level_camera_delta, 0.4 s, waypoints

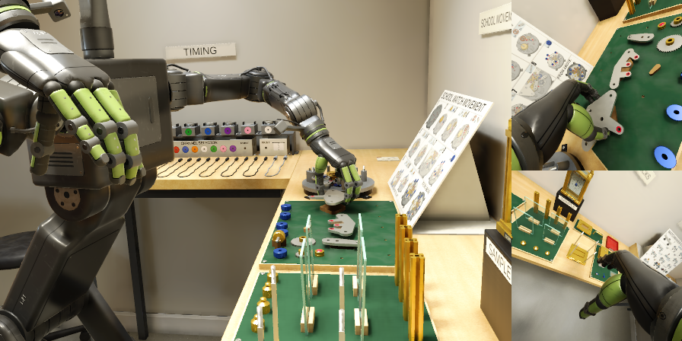R -178 90 471, 0 100 0, 93 0 -36, 96, tips 15 -12 123, 21 106 124, 4 106 125, -13 107 122, -28 104 102. L 172 307 1083, 1 100 -1, -73 2 69, 60, tips 14 -6 124, 24 -81 125, 6 -81 125, -10 -43 56, -22 -41 51. Base. Camera 344, -1 21 98, 100 5 0

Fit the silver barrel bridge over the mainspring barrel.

R500500500 L502455512500492500485t501475498i498512498m500512497r500500500l500500500 B500500500
